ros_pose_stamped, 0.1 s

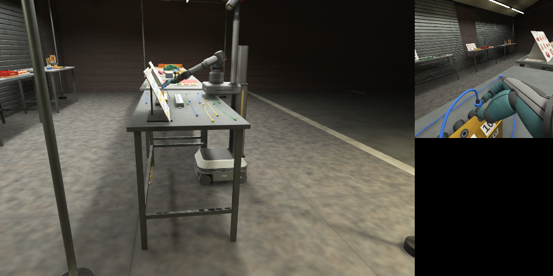R 536 144 918, 70 35 -62, 47 -88 3, 3, tips 15 28 104, 13 49 106, 6 38 52. Base. Camera 526 2427 1203, -15 -94 -31, -99 15 2
pose: {position: {x: 0.5360, y: 0.1438, z: 0.9183}, orientation: {x: -0.871, y: -0.224, z: -0.426, w: 0.094}}
gripper: {position: 0.0028}
thumb: {thumb_x: 0.0155, thumb_y: 0.0280, thumb_z: 0.1045}
index: {index_x: 0.0132, index_y: 0.0492, index_z: 0.1060}
middle: {middle_x: 0.0059, middle_y: 0.0375, middle_z: 0.0524}
base: {forward: 0.0000, left: 0.0000, turn_left: 0.000}

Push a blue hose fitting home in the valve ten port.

pose: {position: {x: 0.5367, y: 0.1433, z: 0.9139}, orientation: {x: -0.870, y: -0.237, z: -0.428, w: 0.068}}
gripper: {position: 0.0000}
thumb: {thumb_x: 0.0160, thumb_y: 0.0384, thumb_z: 0.1013}
index: {index_x: 0.0150, index_y: 0.0384, index_z: 0.1023}
base: {forward: 0.0001, left: -0.0002, turn_left: 0.000}
